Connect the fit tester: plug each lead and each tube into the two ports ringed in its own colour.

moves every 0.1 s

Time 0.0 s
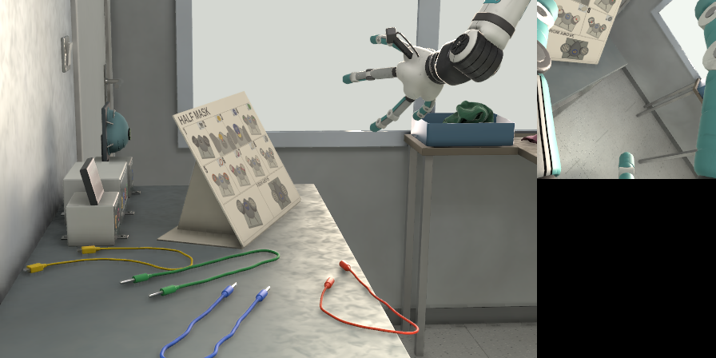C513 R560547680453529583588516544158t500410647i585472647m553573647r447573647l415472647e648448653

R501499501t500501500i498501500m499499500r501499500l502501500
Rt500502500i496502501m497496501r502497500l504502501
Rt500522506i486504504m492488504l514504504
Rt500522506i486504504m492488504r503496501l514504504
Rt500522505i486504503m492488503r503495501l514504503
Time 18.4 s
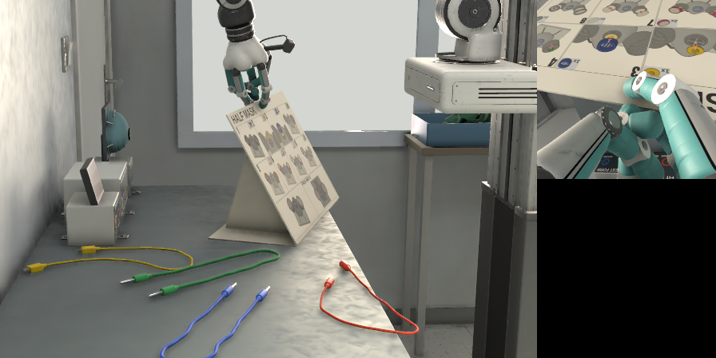C513 R496563732522594524409529470013t500530593i511494647m504509646r502502627l518505610e560437719

R499501501i499506499m501495498r503492491l503502491
hold
hold
Ri506498501m503505501
Ri506498500
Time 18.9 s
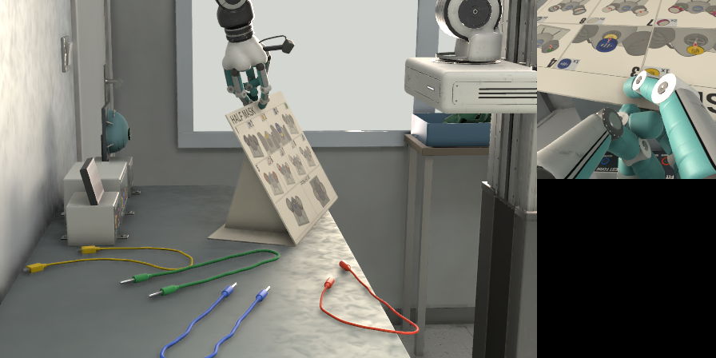C513 R496563732522595524409529470014t500530593i513493647m504510646r502501627l517505610e560437719

hold
Ri506498500m504505500
Ri506499500m505504500r503492491
Ri506500500m505504500l503502491
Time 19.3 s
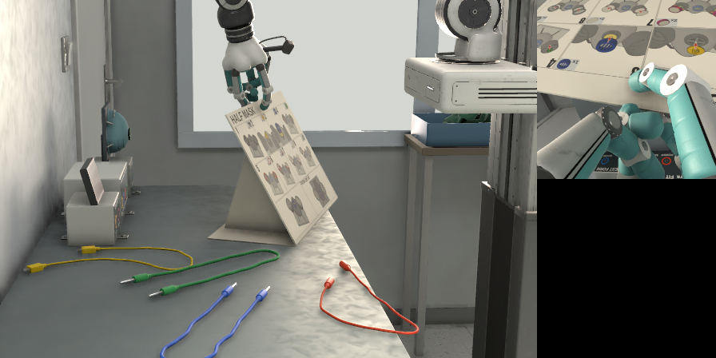C513 R496563732522595524409529470018t500530593i520491647m509516646r502501627l517505609e560437719

Ri506500500m505504500r503492491
Rm505504500
Rt500497507i503500500m505504501
Rm503503501
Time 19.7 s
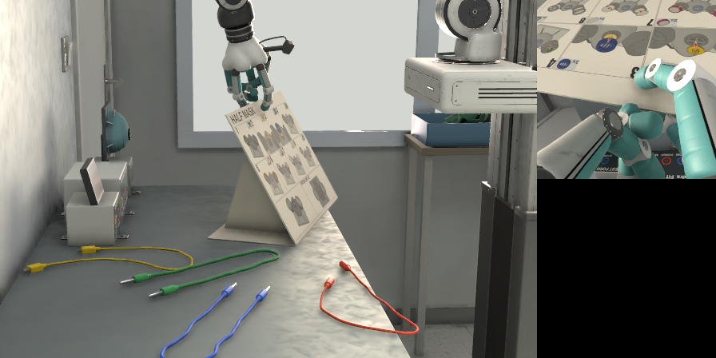C513 R496563732522595524409529470023t500530592i525492647m514520646r502501627l517505609e560437719

hold
Rt500498508
hold
R499495501r503492491
R496489502
R492481503l503502491
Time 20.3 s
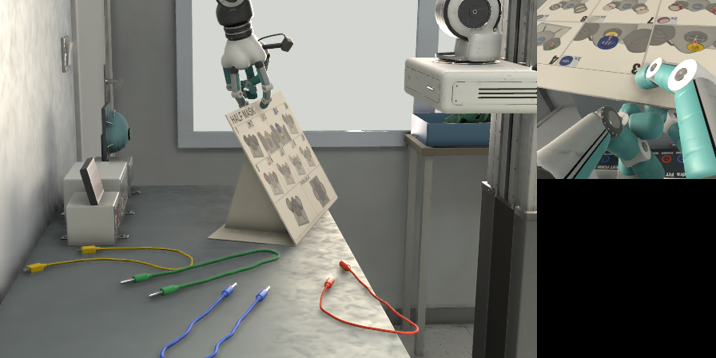C513 R495561732522595524409529470024t500530594i525492647m515521647r503501627l518504609e560437719

R491476499r503492491
R497481483499501501500
R505490465499502502500t500497507
R512499454499503503500
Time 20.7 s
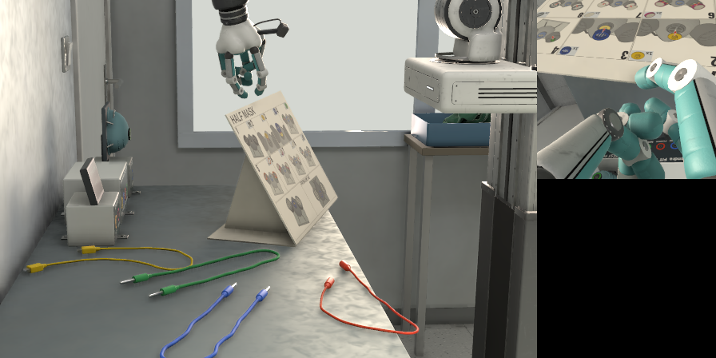C513 R493554725521595523408527471024t500531592i525492647m515521647r503501627l517505609e564435717

R515505449499503503500
R514508448499503503500t500498508
R513509449499503503500
R510510449499503503500r503491491
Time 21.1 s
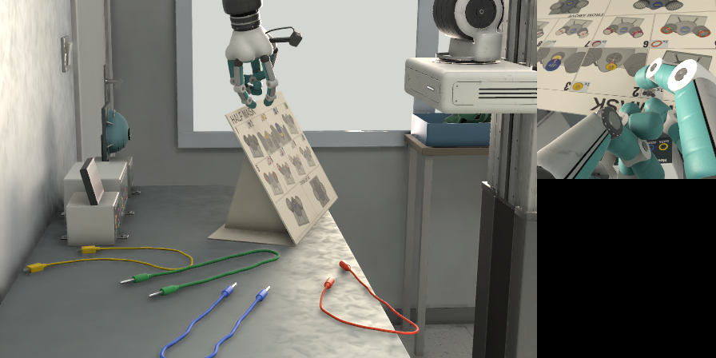C513 R499557703517596522406523475024t500530593i525492647m515521647r503501627l518504609e566434709

R507512449498503503500
R502514449498503503500l503502491
R498516450498503503500
R495517450499504502500
